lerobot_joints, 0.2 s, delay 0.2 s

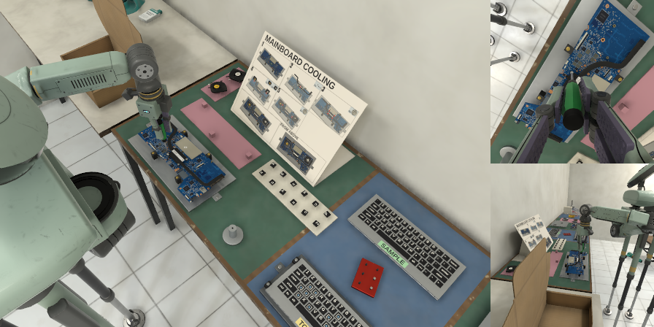R joints -107 111 72 126 63 90 -146, 504 218 150, 0 0 -100, 83 56 0, 20. Torso joints 616. Base. Camera 227 -494 974, 38 45 -81, 76 -65 0
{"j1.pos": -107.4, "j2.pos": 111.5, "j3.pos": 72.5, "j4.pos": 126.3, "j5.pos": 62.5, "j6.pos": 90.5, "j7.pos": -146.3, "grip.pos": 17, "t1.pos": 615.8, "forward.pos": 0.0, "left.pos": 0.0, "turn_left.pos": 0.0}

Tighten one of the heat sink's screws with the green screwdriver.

{"j1.pos": -106.9, "j2.pos": 110.1, "j3.pos": 72.7, "j4.pos": 126.7, "j5.pos": 63.8, "j6.pos": 91.1, "j7.pos": -140.5, "grip.pos": 0, "t1.pos": 615.8, "forward.pos": 0.0, "left.pos": 0.0, "turn_left.pos": 0.0}
